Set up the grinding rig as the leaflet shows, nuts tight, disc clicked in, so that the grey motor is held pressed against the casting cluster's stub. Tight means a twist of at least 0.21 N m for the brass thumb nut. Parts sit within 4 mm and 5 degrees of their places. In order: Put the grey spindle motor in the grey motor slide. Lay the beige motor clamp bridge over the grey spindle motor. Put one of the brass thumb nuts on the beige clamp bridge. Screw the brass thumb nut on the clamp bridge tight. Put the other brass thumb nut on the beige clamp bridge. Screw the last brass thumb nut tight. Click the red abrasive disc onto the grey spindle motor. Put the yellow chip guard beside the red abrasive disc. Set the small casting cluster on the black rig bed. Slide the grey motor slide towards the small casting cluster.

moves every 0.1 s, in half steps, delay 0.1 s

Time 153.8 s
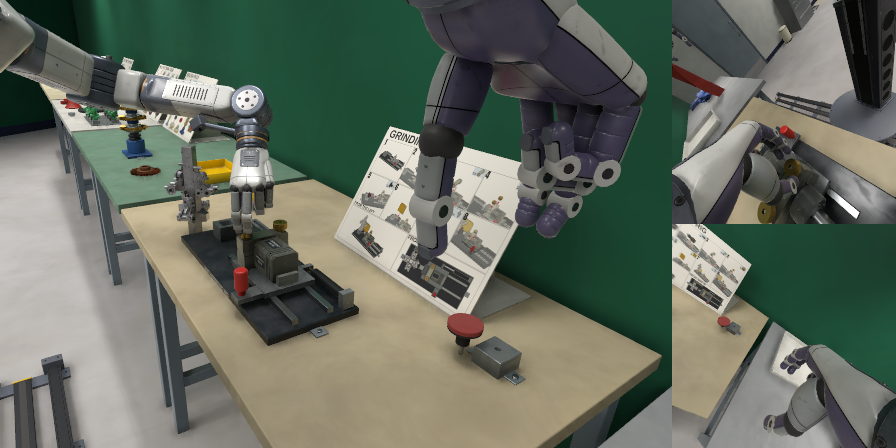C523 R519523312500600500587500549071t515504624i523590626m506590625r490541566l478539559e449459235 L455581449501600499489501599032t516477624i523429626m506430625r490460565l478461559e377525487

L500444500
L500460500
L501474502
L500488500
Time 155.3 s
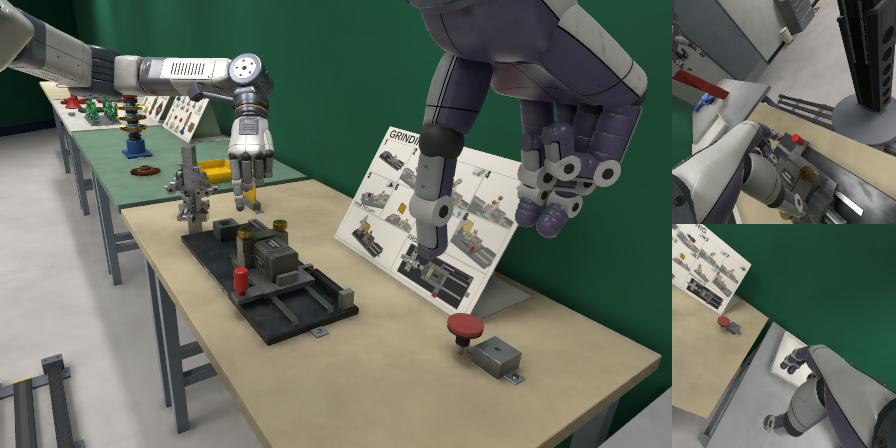C523 R519523312500600500587500549071t515504624i523590626m506590625r490541566l478539559e449459235 L455568449501600499489501599069t515510624i516395624m506456579r490460566l478461560e376521488

Lm500501496
hold
hold
hold
L508502493502498496500t500487502i500514502e504494502
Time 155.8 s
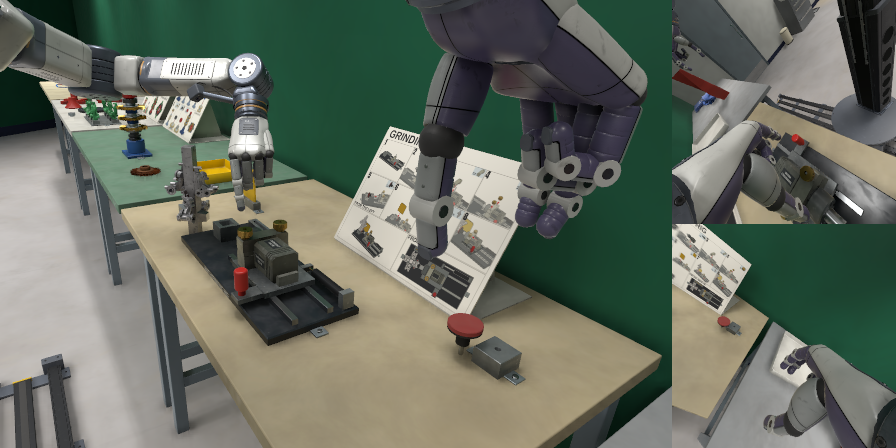C523 R519523312500600500587500549071t515504624i523590626m506590625r490541566l478539559e449459235 L455568449501600499489501599071t515512623i515394623m506457574r490460566l478461560e376521488

L520504483503496492500t500491503i500510503
L539510469508492485500t500481503i500518503m500500498r500499498l501500498
L556516454513488478500t500496500i500504500m500499500r500499500l501500500
L575522440516482470500t500495499i500499499m500500501
